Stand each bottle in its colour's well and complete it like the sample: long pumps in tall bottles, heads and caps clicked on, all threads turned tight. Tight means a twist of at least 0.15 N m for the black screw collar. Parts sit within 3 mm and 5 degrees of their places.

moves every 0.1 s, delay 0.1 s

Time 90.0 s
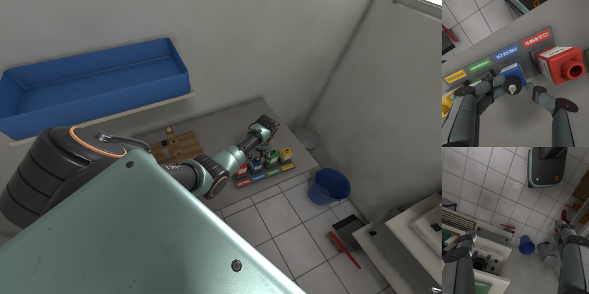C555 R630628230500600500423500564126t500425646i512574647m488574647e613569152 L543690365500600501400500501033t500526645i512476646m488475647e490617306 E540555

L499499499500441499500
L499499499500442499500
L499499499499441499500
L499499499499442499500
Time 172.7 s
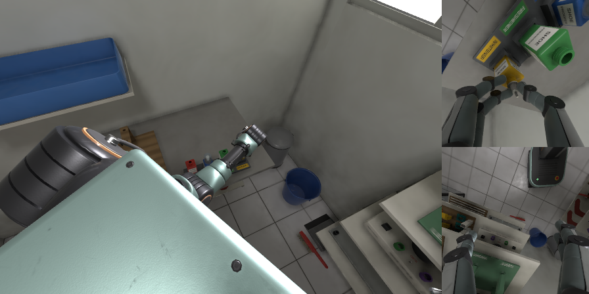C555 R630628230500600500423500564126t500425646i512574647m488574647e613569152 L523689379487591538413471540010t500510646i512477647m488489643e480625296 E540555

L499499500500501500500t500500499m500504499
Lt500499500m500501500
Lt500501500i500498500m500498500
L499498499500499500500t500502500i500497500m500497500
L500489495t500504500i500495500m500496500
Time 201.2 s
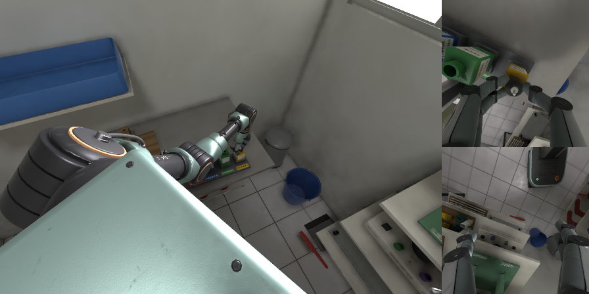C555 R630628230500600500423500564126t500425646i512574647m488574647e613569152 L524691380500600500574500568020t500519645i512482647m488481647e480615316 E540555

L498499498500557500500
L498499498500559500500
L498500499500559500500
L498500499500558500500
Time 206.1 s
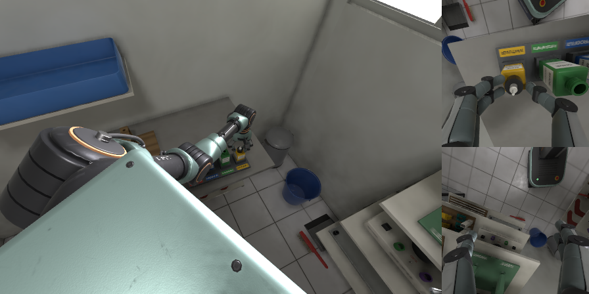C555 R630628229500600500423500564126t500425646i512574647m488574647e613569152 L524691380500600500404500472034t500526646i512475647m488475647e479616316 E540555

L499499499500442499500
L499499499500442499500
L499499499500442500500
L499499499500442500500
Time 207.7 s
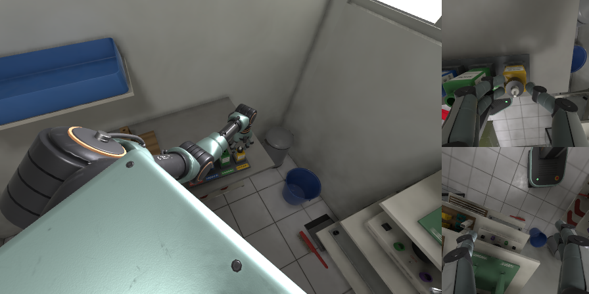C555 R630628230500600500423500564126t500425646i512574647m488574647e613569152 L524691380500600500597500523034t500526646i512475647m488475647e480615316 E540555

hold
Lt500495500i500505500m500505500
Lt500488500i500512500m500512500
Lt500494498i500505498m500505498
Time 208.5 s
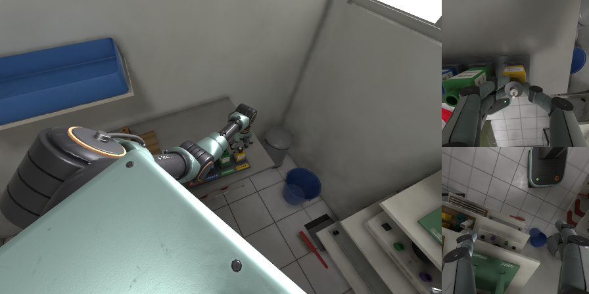C555 R630628229500600500423500564126t500425646i512574647m488574647e613569152 L524691380500600500597500526020t500518645i512483645m488480646e480615316 E540555

L498499498500523499500
L498499498501544500500i500508497
L499499498501555500500m500514495
L499499499500557500500t500485494i500509497m500515495
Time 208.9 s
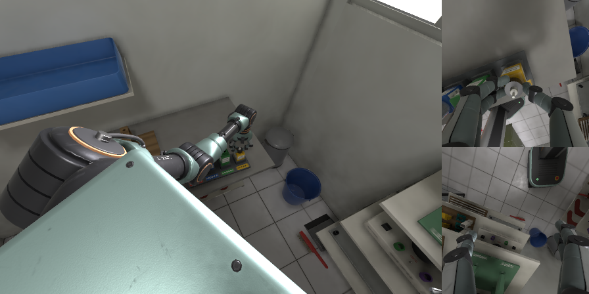C555 R630628229500600500423500564126t500425646i512574647m488574647e613569152 L524691380500600501599500486020t500519645i512483646m488480647e480616315 E540555

L499500499500557500500t500483493i500511496m500517494
L498499499500555500500t500481491i500513495m500518493
L498499499500555500500t500480491m500519493
L497499499500557500500t500482492i500511496m500517493
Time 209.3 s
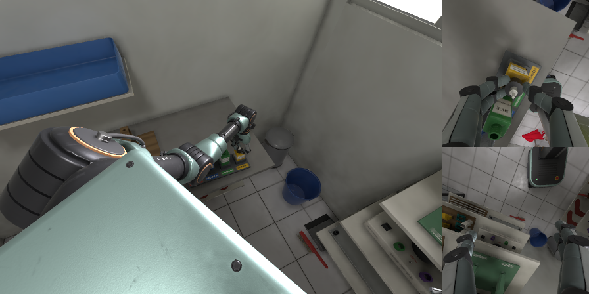C555 R630628229500600500423500564126t500425646i512574647m488574647e613569152 L524691380500600500558500419020t500518645i512483645m488480647e479616315 E540555

L498500499500556500500t500480491i500513495m500519492
L498500499500555500500
L498499500500556500500
L497499500500557500500t500482492i500511496m500517493
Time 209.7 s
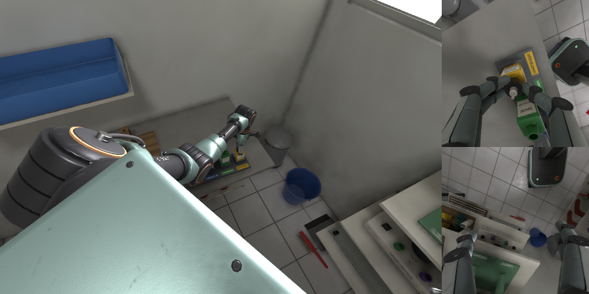C555 R630628230500600500423500564126t500425646i512574647m488574647e613569152 L524691379500600500493500400019t500518645i512484645m488480646e479616315 E540555

L497499500500557500500t500480491i500512496m500519493
L498500500500557500500
L498500500500556500500
L498499501500555500500
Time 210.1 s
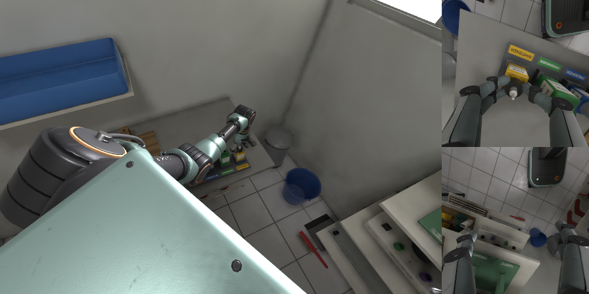C555 R630628229500600500423500564126t500425646i512574647m488574647e613569152 L524692380500600500422500437019t500518645i512484645m488480646e479616315 E540555

L498499501500556500500
L499499501500556500500
L499499501501556500500
L499499501501553500500
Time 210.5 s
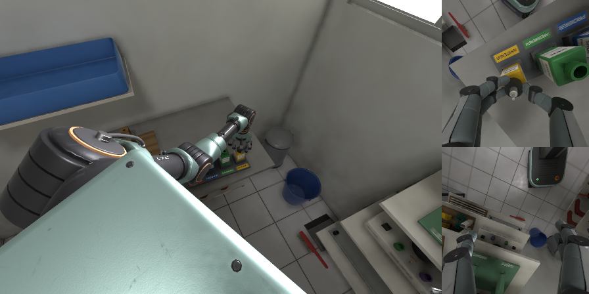C555 R630628230500600500423500564126t500425646i512574647m488574647e613569152 L523692380500600500402500522019t500518645i512484645m488480646e479616316 E540555

L499499500500540500500
L499499500500526500500t500485494i500508498m500515495
L499499500500517500500t500487495i500507498m500514495
L499499500500515500500t500485494i500508497m500515494
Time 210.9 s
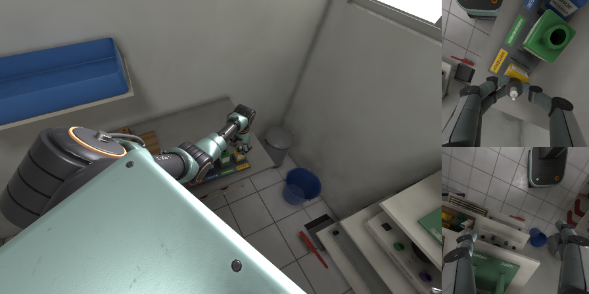C555 R630628230500600500423500564126t500425646i512574647m488574647e613569152 L524692380501600500426500567020t500518645i512483646m488480646e479616316 E540555

L499499500500515500500t500483493i500510497m500517494
L499499500501515500500t500481491i500512496m500518493
L499499500501515500500t500480491i500513496m500519493
L499499499500515500500i500513495
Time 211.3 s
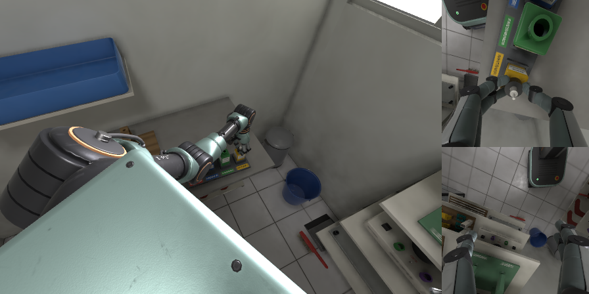C555 R630628229500600500423500564126t500425646i512574647m488574647e613569152 L524692380501600500442500581020t500518645i512483646m488480646e479616316 E540555

L499499499500512500500i500514495
L498499500500508500500
L498499500500506500500
L498499500500505500500
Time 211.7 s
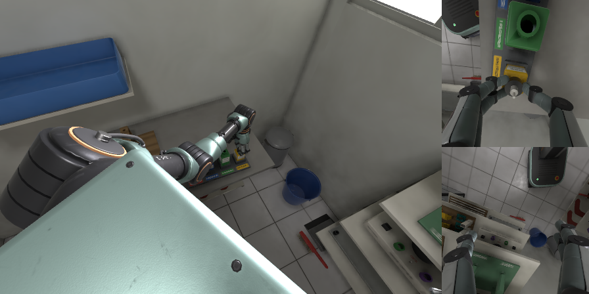C555 R630628230500600500423500564126t500425646i512574647m488574647e613569152 L524692380500600500454500589019t500518645i512482646m488482646e479616316 E540555

L498499500501506500500
L498499500501506500500
L498499500500506500500
L498499500500506500500
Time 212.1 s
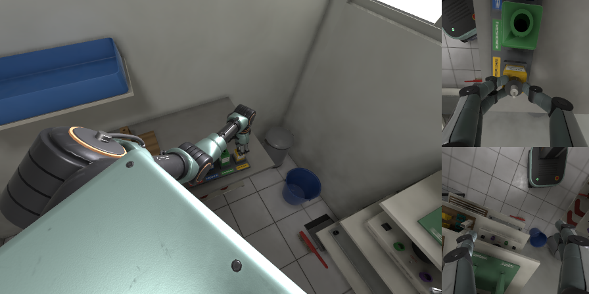C555 R630628230500600500423500564126t500425646i512574647m488574647e613569152 L524692380500600500460500592019t500518645i512482646m488482646e479616316 E540555

L498499500500506500500
L498499500500505500500
L498499500500505500500
L498499500500506500500
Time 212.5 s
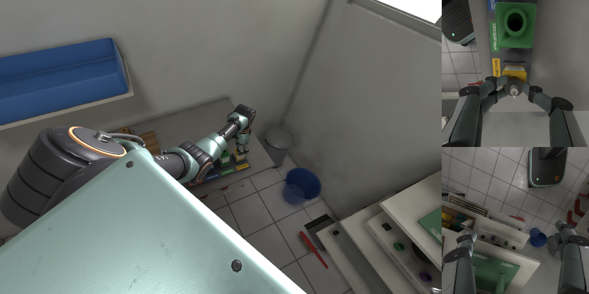C555 R630628230500600500423500564126t500425646i512574647m488574647e613569152 L524692380500600500467500595019t500518645i512481646m488482646e479616316 E540555

L498499500500499500500i500516494m500516494
hold
hold
hold
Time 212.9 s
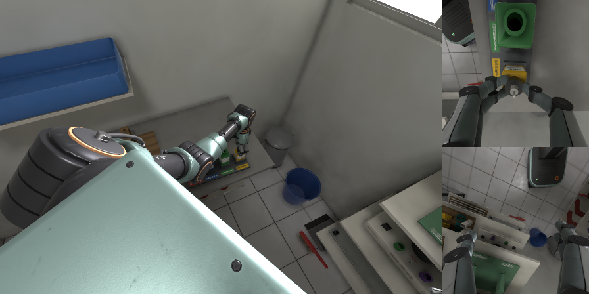C555 R630628230500600500423500564126t500425646i512574647m488574647e613569152 L524692380500600500467500594019t500518645i512481646m488482646e480615316 E540555

hold
Lt500485494i500513496m500512496
L499499499500502500500t500495498i500504499m500504499
Lt500501500i500499500m500499500
L499497499500500500500t500502500i500498500m500498500
L498487499t500503500i500497500m500497500
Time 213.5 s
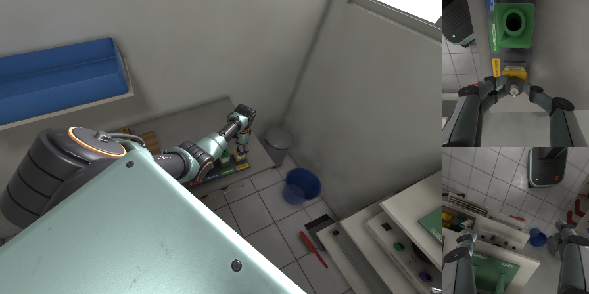C555 R630628229500600500423500564126t500425646i512574647m488574647e613569152 L524691380500600500468500595023t500520645i512480647m488481646e480615316 E540555

L498477500t500503500i500496500m500496500
L495474499500500499500i500497500
L490479498498500499500t500502500
L475483498496499498500t500502500i500499500m500498500
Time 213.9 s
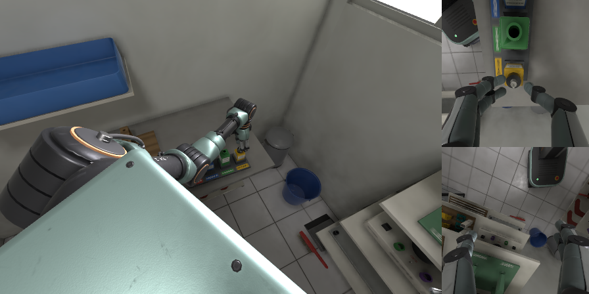C555 R630628230500600500423500564126t500425646i512574647m488574647e613569152 L523683380501600500467500594030t500523645i512476647m488477646e477617315 E540555

L460485499495498498500
L446489498495497500500t500502500
L440491498496497501500
L438493496496496502500
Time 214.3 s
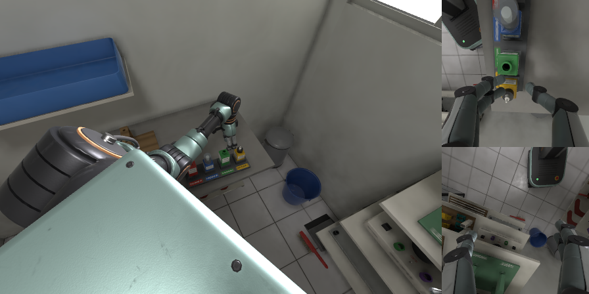C555 R630628230500600500423500564126t500425646i512574647m488574647e613569152 L509678379502600494465506593033t500525645i512475647m488475646e464619316 E540555

L440495494496495503500
L440498491497495504500
L440500487497494504500
L442503483496493504500
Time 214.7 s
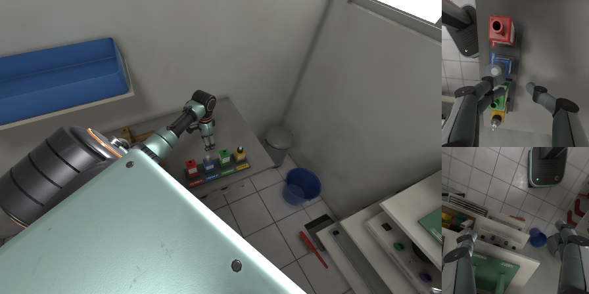C555 R630627229500600500423500564126t500425646i512574647m488574647e614569152 L484676377498599490459509591034t500526645i512475647m488475646e442617316 E540555

L443505480496493504500
L446508476496492504500
L449510473496492504500
L452513469496491503500
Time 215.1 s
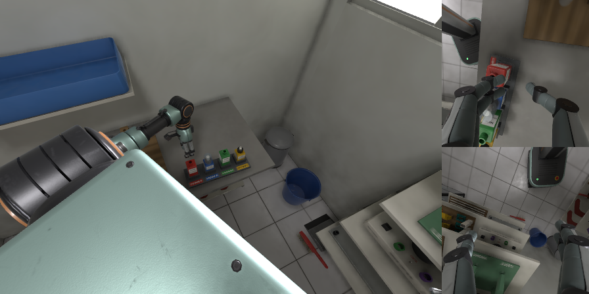C555 R630627229500600500423500564126t500425646i512574647m488574647e614569152 L461679369494599485449510585034t500526645i512475647m488475646e420610312 E540555

L453515466497491503500
L456518463497491503500
L458520460496491503500
L460521460497491502500
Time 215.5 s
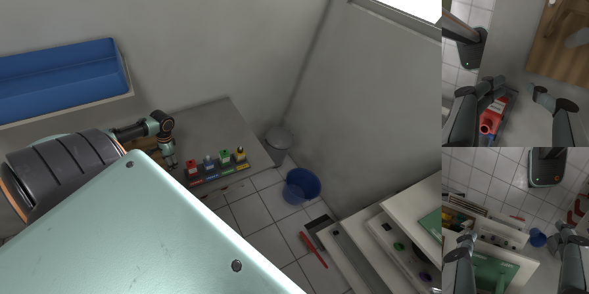C555 R630627230500600500423500564126t500425646i512574647m488574647e614570152 L439686353491597478437512577034t500526645i512475647m488475646e403598307 E540555

L459522459498491501500
L459521459499491500500
L458520461500493498500
L453519467502495497500
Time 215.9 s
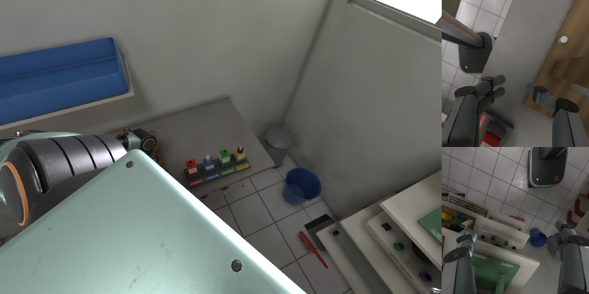C555 R631627230500600500423500564126t500425646i512574647m488574647e614570152 L425694338493597475428512569034t500526645i512475647m488475646e393588303 E540555

L448518477505497496500
L446515494508501496500
L445512509512505497500
L452508520514508498500
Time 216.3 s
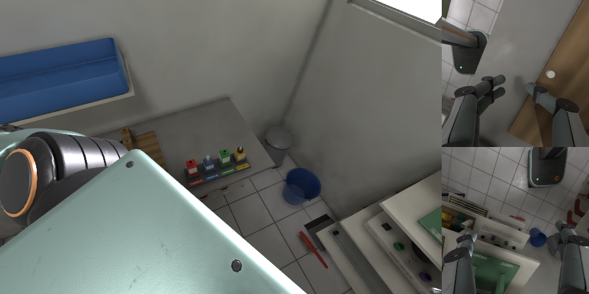C555 R631627230500600500423500564126t500425646i512574647m488574647e614570152 L402703330499599483427511567034t500526645i512475647m488475646e388578300 E540555

L464505523513509499500
L477505518509507499500
L488506510505504499500
L495504503503502500500
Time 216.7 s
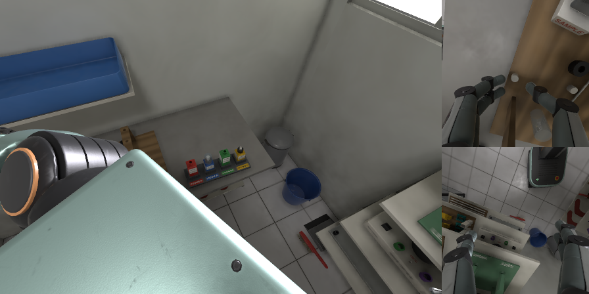C555 R631627230500600500423500564126t500425646i512574647m488574647e614570152 L388706338500600498435502576034t500526645i512475647m488475646e387579298 E540555

hold
hold
hold
hold
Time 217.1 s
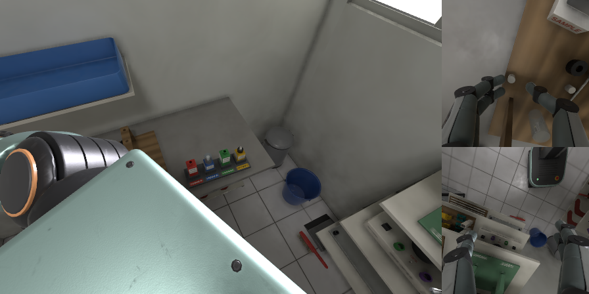C555 R631627230500600500423500564126t500425646i512574647m488574647e614570152 L388707339500600500435500576034t500526645i512475647m488475646e388580297 E540555

hold
hold
L501499499
hold
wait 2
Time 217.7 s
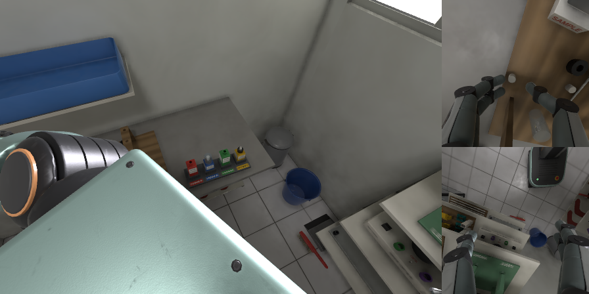C555 R631627230500600500423500564126t500425646i512574647m488574647e614570152 L388706339500600500435500576034t500526645i512475647m488475646e388580297 E540555

Lt500496500i500505500m500505500
hold
Li500505500m500505500
Lt500496501i500503500m500503500
Lt500499500m500501500
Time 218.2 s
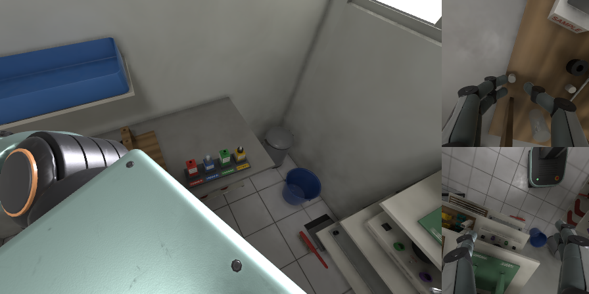C555 R631627230500600500423500564126t500425646i512574647m488574647e614570152 L388706339500600500435500576026t500523645i512480647m488480646e388580297 E540555

Lt500495499i500505499m500504499
Lt500498500i500502500m500501500
Lt500495499i500504499m500504499
L500504498t500500501i500498501m500499501
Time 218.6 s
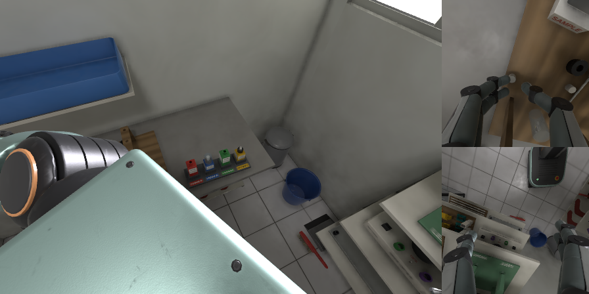C555 R631627230500600500423500564126t500425646i512574647m488574647e614570152 L388706339500600500435500576018t500518645i512484646m488483646e388580297 E540555

L501511496500499500500i500498500
L501516496t500502501
L500516498t500501500
L500512499
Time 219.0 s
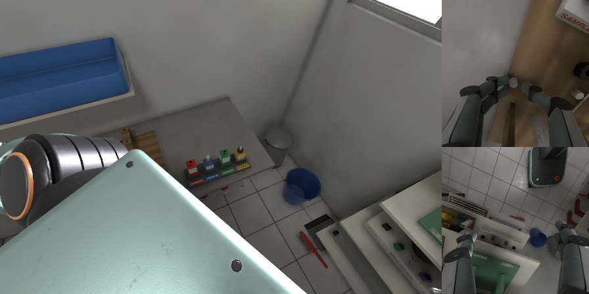C555 R631627230500600500423500564126t500425646i512574647m488574647e614570152 L388711338500600500435500576019t500519646i512482646m488482647e389586294 E540555

hold
L500501499
hold
hold
L500500499t500495500i500504500m500505500
